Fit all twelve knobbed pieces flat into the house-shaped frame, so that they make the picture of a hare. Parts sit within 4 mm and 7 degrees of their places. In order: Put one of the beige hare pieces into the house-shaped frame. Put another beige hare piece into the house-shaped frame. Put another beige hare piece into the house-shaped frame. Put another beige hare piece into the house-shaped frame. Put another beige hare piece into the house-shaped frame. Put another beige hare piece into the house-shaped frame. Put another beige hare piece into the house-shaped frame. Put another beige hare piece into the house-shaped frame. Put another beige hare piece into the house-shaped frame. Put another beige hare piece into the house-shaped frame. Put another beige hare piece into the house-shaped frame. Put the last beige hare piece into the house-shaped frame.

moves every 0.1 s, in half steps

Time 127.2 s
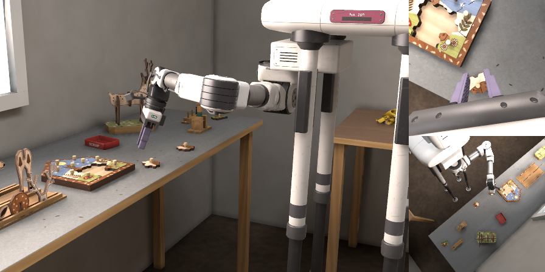C514 R448616666468594492476500597030e506558589

R528502505501462498500
R531500504501460498500
R531502504500460500500
R531504504500464500500
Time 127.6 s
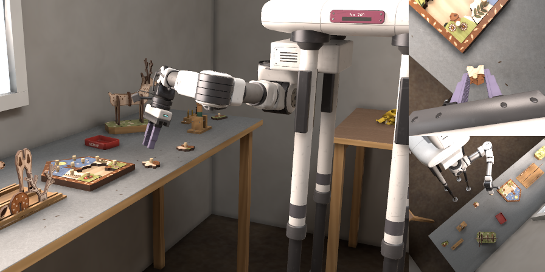C514 R454616666471595485454500589030e503556592

R528508505500470500500
R519514501500480500500
R507520499500488500500
R501518498
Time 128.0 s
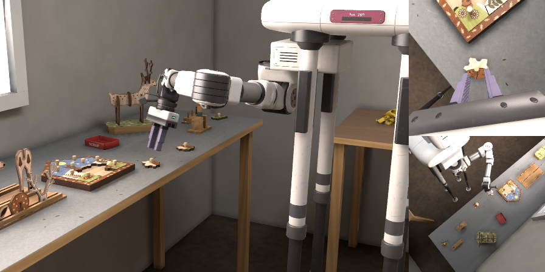C514 R458619667474594480438500578030e501556594

R498512499
hold
hold
hold
R497512497
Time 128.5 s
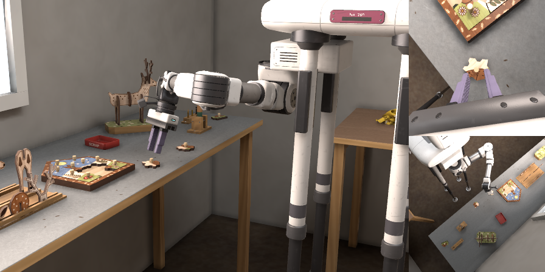C514 R458621667474594480437500578030e501556594

R494522493
R492530493
R492528493
R495524496
